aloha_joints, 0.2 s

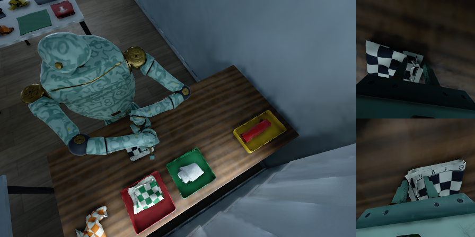R joints 97 -12 -113 68 -108 89 53, 447 87 29, -8 -10 -99, -1 -99 10, 41. L joints 65 36 -84 131 91 -110 127, 333 93 27, 3 -10 -99, 0 99 -10, 40. Torso joints 256. Base. Camera 757 117 1005, -37 21 -91, 50 87 0
[1.140, 0.634, -1.474, 2.284, 1.595, -1.916, 2.216, 0.36, 1.690, -0.209, -1.966, 1.185, -1.888, 1.556, 0.925, 0.37, 0.256, 0.000, 0.000, 0.000]

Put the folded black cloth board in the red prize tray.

[1.149, 0.633, -1.483, 2.283, 1.607, -1.930, 2.227, 0.37, 1.684, -0.205, -1.958, 1.187, -1.888, 1.544, 0.929, 0.43, 0.256, 0.000, 0.000, 0.000]
